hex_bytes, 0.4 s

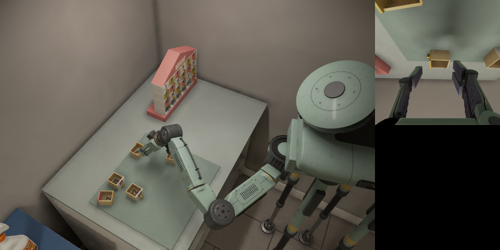R -203 1151 845, -52 79 32, -50 2 -86, 64. Base. Camera 1255, -1 76 65, 100 1 0

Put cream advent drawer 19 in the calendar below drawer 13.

80ECA581A7EE7F381B763800800800
